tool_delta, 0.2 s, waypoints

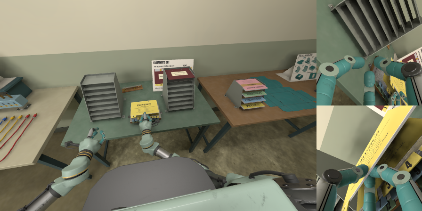R -97 617 483, -16 7 98, 1 100 -7, 0, tips 0 -9 146, 5 4 145, -4 4 146. L -353 558 307, -15 34 93, -6 -94 33, 17, tips 0 17 147, 14 -9 147, -15 -8 147. Base. Head -9 47. Camera 719, 0 73 68, 100 0 0

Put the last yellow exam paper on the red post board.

R500504505499500500541t500529478i467480466m534479463 L501500500500500500499t500500499i499499499m500500500 B499500500
